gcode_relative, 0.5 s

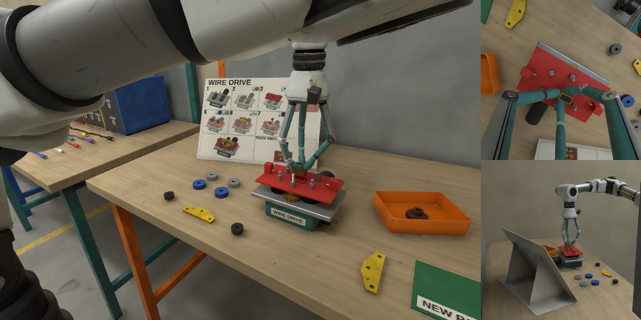R 485 -420 948, 0 0 -100, 4 100 0, 9, tips 0 -8 198, 11 6 199, -10 5 199. Base. Camera -4 -593 1205, 74 52 -42, 55 -83 -5

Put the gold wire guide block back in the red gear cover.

G91 G1 X0.3 Y-2.9 Z-7.4 A3.4 B0.1 C0.5 S0.0
M100 (middle) 0.5 1.0 -0.9
